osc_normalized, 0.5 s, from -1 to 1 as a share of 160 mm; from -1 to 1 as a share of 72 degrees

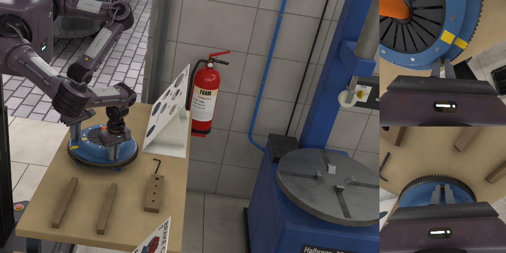R 429 -107 80, 0 0 -100, -72 -69 0, 11. L 250 -5 80, 0 0 -100, -60 -80 0, 11. Base. Camera 644 -1544 1119, 3 86 -51, 99 5 15

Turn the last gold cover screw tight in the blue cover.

[0.000, 0.000, 0.000, -0.002, -0.001, -0.762, 1.00, 0.006, 0.000, -0.002, -0.007, 0.007, -0.819, 1.00, 0.000, 0.000, 0.000]
